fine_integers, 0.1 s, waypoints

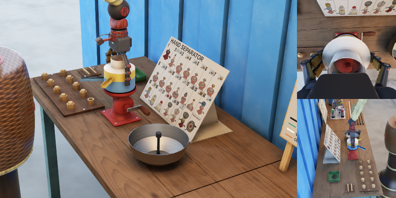R 573 99 161, 0 0 -100, 5 -100 0, 121. Camera -122 -1538 956, 40 80 -45, 90 -44 1
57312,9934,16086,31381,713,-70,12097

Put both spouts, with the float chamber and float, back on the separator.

57492,9840,15903,31376,708,-82,11197
